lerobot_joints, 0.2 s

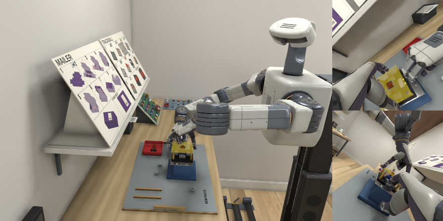R joints 44 49 -64 96 134 -48 -85, 469 -67 932, 0 59 -81, -1 81 59, 36, tips 15 21 125, 23 72 125, 6 73 125, -10 40 66, -21 39 60. L joints 95 24 -106 121 50 -83 105, 471 20 989, 0 0 -100, -100 -1 0, 92, tips 15 9 124, 24 -98 125, 6 -99 125, -10 -42 56, -22 -41 51. Torso joints 741. Base. Camera 471 1118 1579, 6 -93 -36, -100 -8 2
{"right_j1.pos": 44.1, "right_j2.pos": 48.5, "right_j3.pos": -63.9, "right_j4.pos": 96.1, "right_j5.pos": 134.3, "right_j6.pos": -47.7, "right_j7.pos": -84.8, "right_grip.pos": 38, "right_thumb_x.pos": 15.0, "right_thumb_y.pos": 20.9, "right_thumb_z.pos": 124.5, "right_index_x.pos": 23.4, "right_index_y.pos": 71.9, "right_index_z.pos": 125.0, "right_middle_x.pos": 6.2, "right_middle_y.pos": 72.6, "right_middle_z.pos": 125.2, "right_ring_x.pos": -9.8, "right_ring_y.pos": 39.8, "right_ring_z.pos": 66.1, "right_little_x.pos": -21.4, "right_little_y.pos": 38.7, "right_little_z.pos": 59.6, "left_j1.pos": 94.9, "left_j2.pos": 23.6, "left_j3.pos": -106.0, "left_j4.pos": 121.2, "left_j5.pos": 49.8, "left_j6.pos": -83.4, "left_j7.pos": 105.0, "left_grip.pos": 96, "left_thumb_x.pos": 14.9, "left_thumb_y.pos": 8.5, "left_thumb_z.pos": 123.8, "left_index_x.pos": 24.4, "left_index_y.pos": -98.1, "left_index_z.pos": 124.8, "left_middle_x.pos": 6.1, "left_middle_y.pos": -98.9, "left_middle_z.pos": 125.1, "left_ring_x.pos": -10.4, "left_ring_y.pos": -42.4, "left_ring_z.pos": 55.8, "left_little_x.pos": -22.0, "left_little_y.pos": -41.3, "left_little_z.pos": 50.9, "t1.pos": 741.2, "forward.pos": 0.0, "left.pos": 0.0, "turn_left.pos": 0.0}

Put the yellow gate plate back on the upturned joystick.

{"right_j1.pos": 44.3, "right_j2.pos": 48.2, "right_j3.pos": -64.9, "right_j4.pos": 95.3, "right_j5.pos": 133.2, "right_j6.pos": -47.7, "right_j7.pos": -84.3, "right_grip.pos": 22, "right_thumb_x.pos": 14.8, "right_thumb_y.pos": 20.4, "right_thumb_z.pos": 124.6, "right_index_x.pos": 23.5, "right_index_y.pos": 71.9, "right_index_z.pos": 125.0, "right_middle_x.pos": 6.2, "right_middle_y.pos": 57.3, "right_middle_z.pos": 121.9, "right_ring_x.pos": -9.8, "right_ring_y.pos": 39.8, "right_ring_z.pos": 66.2, "right_little_x.pos": -21.2, "right_little_y.pos": 38.8, "right_little_z.pos": 59.8, "left_j1.pos": 94.3, "left_j2.pos": 23.5, "left_j3.pos": -106.4, "left_j4.pos": 120.6, "left_j5.pos": 49.1, "left_j6.pos": -82.9, "left_j7.pos": 104.9, "left_grip.pos": 80, "left_thumb_x.pos": 14.6, "left_thumb_y.pos": -2.5, "left_thumb_z.pos": 125.9, "left_index_x.pos": 23.7, "left_index_y.pos": -92.3, "left_index_z.pos": 126.3, "left_middle_x.pos": 6.0, "left_middle_y.pos": -95.0, "left_middle_z.pos": 125.1, "left_ring_x.pos": -10.6, "left_ring_y.pos": -42.6, "left_ring_z.pos": 55.6, "left_little_x.pos": -21.5, "left_little_y.pos": -41.3, "left_little_z.pos": 50.8, "t1.pos": 740.5, "forward.pos": 0.0, "left.pos": 0.0, "turn_left.pos": 0.0}
